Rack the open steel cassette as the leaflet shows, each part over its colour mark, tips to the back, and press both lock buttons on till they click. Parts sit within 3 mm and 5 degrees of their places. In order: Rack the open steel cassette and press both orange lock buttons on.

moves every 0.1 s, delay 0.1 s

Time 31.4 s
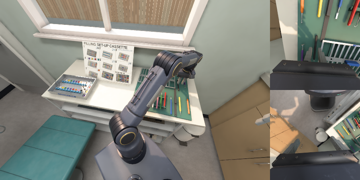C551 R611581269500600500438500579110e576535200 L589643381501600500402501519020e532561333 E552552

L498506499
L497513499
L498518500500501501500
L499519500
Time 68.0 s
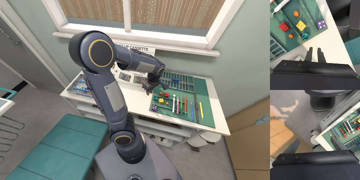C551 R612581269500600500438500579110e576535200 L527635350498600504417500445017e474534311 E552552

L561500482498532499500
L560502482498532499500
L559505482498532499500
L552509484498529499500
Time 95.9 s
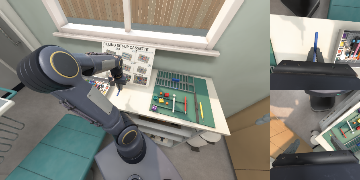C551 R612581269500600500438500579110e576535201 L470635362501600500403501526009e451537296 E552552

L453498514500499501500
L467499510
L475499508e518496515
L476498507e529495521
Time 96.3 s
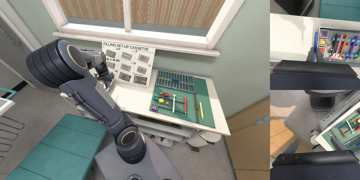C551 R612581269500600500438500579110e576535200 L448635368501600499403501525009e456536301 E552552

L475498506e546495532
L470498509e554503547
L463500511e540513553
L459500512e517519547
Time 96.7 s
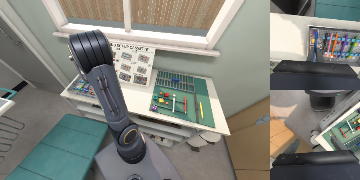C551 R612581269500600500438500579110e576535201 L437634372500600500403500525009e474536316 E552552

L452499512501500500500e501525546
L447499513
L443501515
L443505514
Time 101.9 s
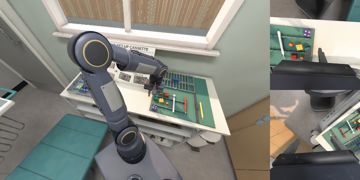C551 R612581269500600500438500579110e576535200 L531634344500600501404499529022e470535311 E552552

L566503481
L562506482499500500500
L552511484
L539515488
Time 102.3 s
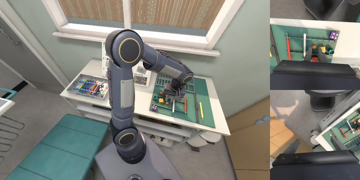C551 R612581269500600500438500579110e576535200 L558636336499600500404499529022e491536319 E552552

L523515493
L510513497
L502507500
L500502500
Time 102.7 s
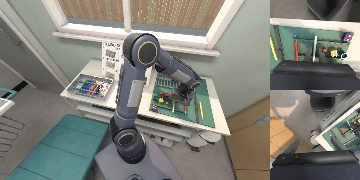C551 R611581269500600500438500579110e576535200 L567642334499600500404499529022e503539322 E552552

L499500500
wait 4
L499500500
hold
hold
hold
L499509500
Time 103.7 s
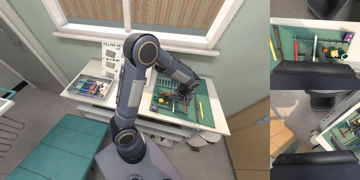C551 R611581269500600500438500579110e576535200 L567643334500600500404500529022e503539322 E552552

L499518500
L499518500
L499514499500501499485
L499508499
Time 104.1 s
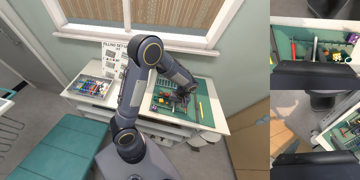C551 R611581269500600500438500579110e576535200 L567649334500600500404500529022e507541323 E552552

hold
L500500500
hold
hold
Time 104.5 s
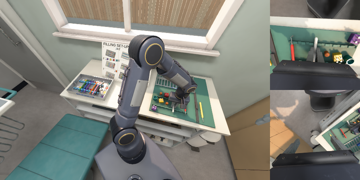C551 R611581269500600500438500579110e576535200 L567651334500600500405500530009e507541324 E552552

hold
L499500499500499500497
hold
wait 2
L499490500
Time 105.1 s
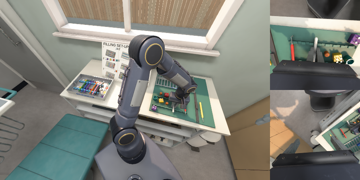C551 R611581269500600500438500579110e576535200 L567651334500600500404500529009e508541324 E552552

L497479500
L486467503
L472462507
L454473511
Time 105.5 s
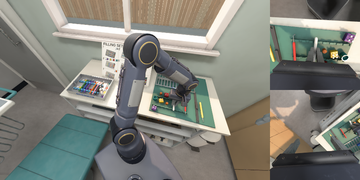C551 R611581269500600500438500579110e576535200 L564643335500600500404500529009e501539322 E552552

L442488514
L437497516
L436499516
L437499515500499501500
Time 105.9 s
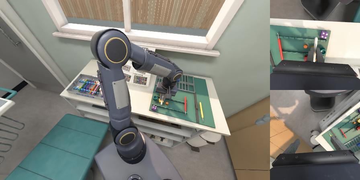C551 R612581269500600500438500579110e576535200 L541635341501600500404501529009e479535316 E552552

L435499516
L435500516
L435500516
L436499516
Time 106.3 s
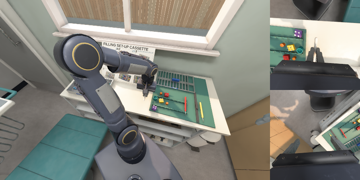C551 R612581269500600500438500579110e576535200 L513635348501600500404501528009e462535306 E552552

L435499516501499501500
L436499516
L436499517e493501489
L436499517
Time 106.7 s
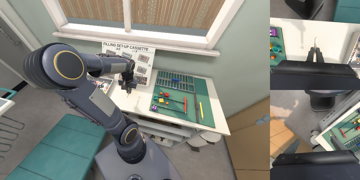C551 R612581269500600500438500579110e576535201 L486635355501600500404501527009e455536296 E552552

L436499517
L436499517500499501500
L436499517
L437499517500499500500
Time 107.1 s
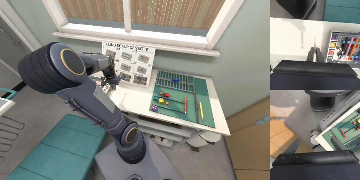C551 R612581269500600500438500579110e576535201 L458635362501600500404501527009e456535296 E552552

L439499515
L441498515
L446498515501500502500
L445499515
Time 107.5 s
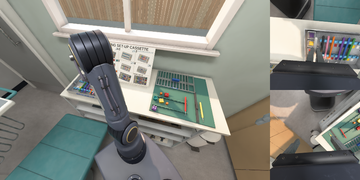C551 R612581269500600500438500579110e576535200 L432635369502600499403502526009e473536317 E552552

L442500515
L438500515
L437499514501499501500
L437500514
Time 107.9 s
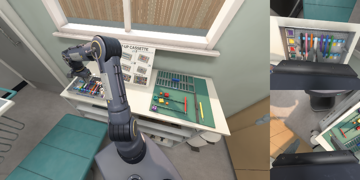C551 R612581269500600500438500579110e576535200 L407635376501600499403501526009e471551340 E552552

L442504513
L452512510
L472521506
L490524502e491518508
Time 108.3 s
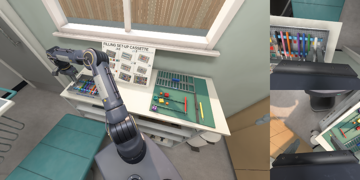C551 R612581269500600500438500579110e577535200 L382638382500600500403501525009e452569350 E552552

L498518500
L500511500
L501504499
hold
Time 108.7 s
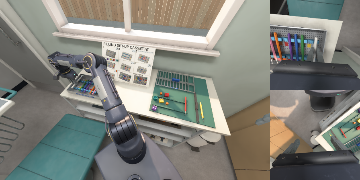C551 R612581269500600500438500579110e577535200 L380646383500600500403500525009e450574352 E552552

hold
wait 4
L500498498
hold
hold
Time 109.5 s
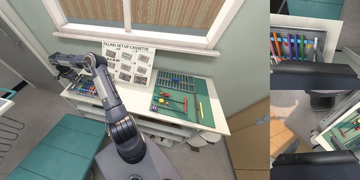C551 R612581269500600500438500579110e577535200 L380646383500600500403500525009e450574352 E552552

hold
L500506499
L500513499
L501514499
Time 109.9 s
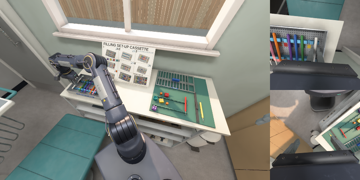C551 R612581269500600500438500579110e577535200 L380648383500600500403500525009e450574352 E552552

L500509499500500500505
L500504499
hold
hold
